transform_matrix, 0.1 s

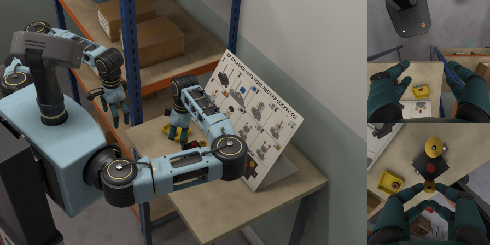R 425 -70 130, -5 7 -100, -81 -59 0, 18, tips 18 -15 131, 19 19 131, -19 6 127, -19 -6 127. L 329 134 159, 0 0 -100, 26 96 0, 72, tips 19 44 131, 19 -44 131, -19 -44 131, -19 44 131. Base. Camera -340 -859 1255, 51 51 -69, 71 -70 1
right matrix: 0.585 -0.810 -0.050 0.425 -0.807 -0.587 0.068 -0.070 -0.084 0.000 -0.996 0.130; gripper: 0.018; thumb: 0.018 -0.015 0.131; index: 0.019 0.019 0.131; middle: -0.019 0.006 0.127; ring: -0.019 -0.006 0.127
left matrix: -0.965 0.262 -0.002 0.329 0.262 0.965 0.001 0.134 0.002 0.000 -1.000 0.159; gripper: 0.072; thumb: 0.019 0.044 0.131; index: 0.019 -0.044 0.131; middle: -0.019 -0.044 0.131; ring: -0.019 0.044 0.131
base: 0.000 0.000 0.000

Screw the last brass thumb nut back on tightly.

right matrix: 0.140 -0.990 -0.013 0.434 -0.987 -0.141 0.083 -0.067 -0.084 0.001 -0.996 0.129; gripper: 0.003; thumb: 0.018 -0.006 0.128; index: 0.018 0.003 0.125; middle: -0.019 0.005 0.126; ring: -0.019 -0.005 0.127
left matrix: -0.965 0.262 -0.002 0.329 0.262 0.965 0.002 0.135 0.002 0.001 -1.000 0.159; index: 0.019 -0.045 0.131; ring: -0.019 0.045 0.131
